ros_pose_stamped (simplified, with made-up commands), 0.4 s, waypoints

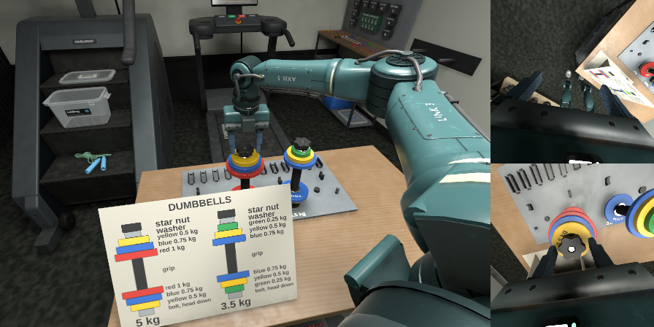R 545 -378 267, 2 1 -100, -47 -88 -2, 60. L 547 180 496, 0 0 -100, 0 -100 0, 110. Base. Head -36 39. Camera 99 -51 656, 63 -46 -63, -59 -81 0
right_pose: {position: {x: 0.5448, y: -0.3780, z: 0.2670}, orientation: {x: -0.970, y: 0.243, z: -0.006, w: 0.007}}
right_gripper: {position: 0.0596}
left_pose: {position: {x: 0.5469, y: 0.1798, z: 0.4959}, orientation: {x: 1.000, y: 0.000, z: 0.000, w: 0.000}}
left_gripper: {position: 0.1100}
base: {forward: 0.0000, left: 0.0000, turn_left: 0.000}
head: {pan: -0.633, tilt: 0.677}

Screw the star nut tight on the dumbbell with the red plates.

right_pose: {position: {x: 0.5450, y: -0.3776, z: 0.2665}, orientation: {x: -0.969, y: -0.245, z: -0.009, w: 0.003}}
left_pose: {position: {x: 0.5469, y: 0.1796, z: 0.4959}, orientation: {x: 1.000, y: 0.000, z: 0.000, w: 0.000}}
base: {forward: -0.0001, left: -0.0002, turn_left: 0.000}
